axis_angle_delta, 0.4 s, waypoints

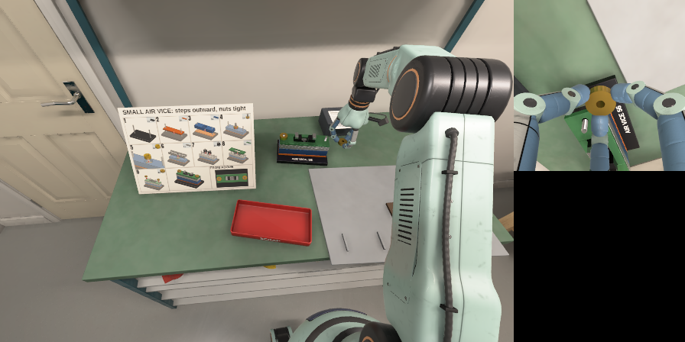R 600 -156 127, 0 0 -100, -50 87 0, 24, tips 0 -19 146, 18 11 146, -18 11 146. Base. Head -5 52. Camera 44 203 700, 61 -5 -79, -9 -100 0

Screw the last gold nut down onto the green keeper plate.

position: 4.6 4.1 0.5; rotation: 0.00 -0.01 1.00 35.2; gripper: 0.9; thumb: 0.0 0.9 -0.4; index: -1.0 -0.6 -0.4; middle: 1.0 -0.6 -0.5
base: 0.0 0.0 0.0
